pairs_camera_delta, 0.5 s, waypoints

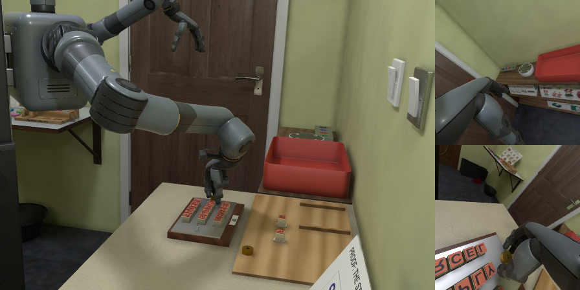R -8 143 1259, -4 97 25, -33 -25 91, 32, tips 16 22 124, 26 71 124, 6 71 125, -13 40 67. L -109 -356 1649, -5 96 26, -83 10 -54, 96, tips 17 13 122, 29 -106 123, 6 -107 125, -18 -107 121. Camera 506, 5 -96 -26

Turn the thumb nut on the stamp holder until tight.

R: position x=+2 y=-1 z=-1 rotation rx=+1.6 ry=-36.5 rz=-9.6 thumb thumb_x=+0 thumb_y=+0 thumb_z=+0 index index_x=+0 index_y=+0 index_z=+0 middle middle_x=+0 middle_y=+0 middle_z=+0 ring ring_x=+0 ring_y=+0 ring_z=+0 | L: position x=+0 y=+0 z=+0
